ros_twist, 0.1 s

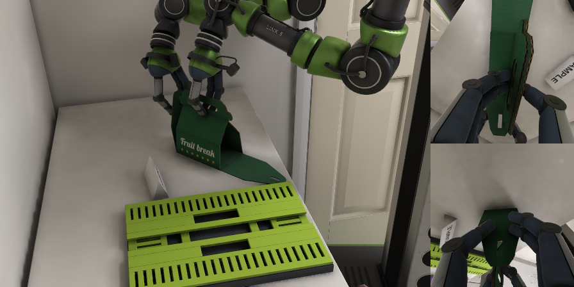R 558 38 98, -21 15 -96, -58 -82 0, 20, tips 0 -20 145, 12 18 147, -12 18 147. L 472 101 124, -1 -2 -100, 58 81 -2, 0, tips 0 20 143, 12 5 144, -12 5 144. Base. Camera 377 1189 686, 7 -85 -52, -100 -5 -4

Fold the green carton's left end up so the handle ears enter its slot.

right_twist: {linear: {x: 0.002, y: 0.005, z: 0.003}, angular: {x: 0.00, y: 0.01, z: -0.04}}
right_gripper: {position: 0.021}
right_thumb: {thumb_x: 0.000, thumb_y: 0.000, thumb_z: 0.000}
right_index: {index_x: 0.000, index_y: 0.000, index_z: 0.000}
right_middle: {middle_x: 0.000, middle_y: 0.000, middle_z: 0.000}
left_twist: {linear: {x: -0.006, y: -0.009, z: -0.016}, angular: {x: 0.30, y: -0.25, z: 0.01}}
left_gripper: {position: 0.000}
left_thumb: {thumb_x: 0.000, thumb_y: 0.000, thumb_z: 0.000}
left_index: {index_x: 0.000, index_y: 0.000, index_z: 0.000}
left_middle: {middle_x: 0.000, middle_y: 0.000, middle_z: 0.000}
cmd_vel: {linear: {x: 0.000, y: 0.000}, angular: {z: 0.00}}
